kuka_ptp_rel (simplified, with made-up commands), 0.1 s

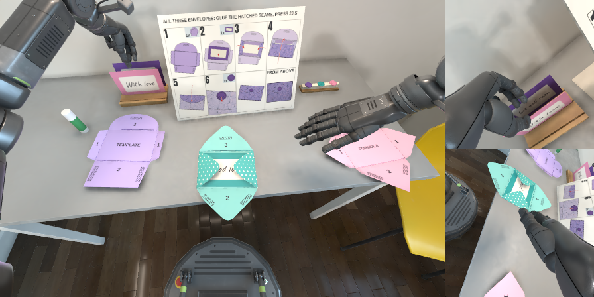R joints 98 78 -82 117 110 -76 -42, 388 -294 121, -3 -17 -98, 17 97 -18, 30, tips 56 103 75, 27 144 97, 4 153 102, -18 145 97, -40 123 85. L joints 90 36 -61 63 59 -76 23, 700 296 149, -5 -1 -100, -100 -2 5, 20, tips 15 -29 125, 24 -64 126, 6 -64 125, -10 -41 66, -21 -39 60. Torso joints 186. Base. Head 0 49. Camera 147 -1 494, 53 0 -85, 0 -100 0

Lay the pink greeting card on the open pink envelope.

R: GRIP(30.2)
L: PTP_REL {A1 -0.98, A2 0.31, A3 -0.02, A4 0.63, A5 -0.34, A6 0.68, A7 0.40}
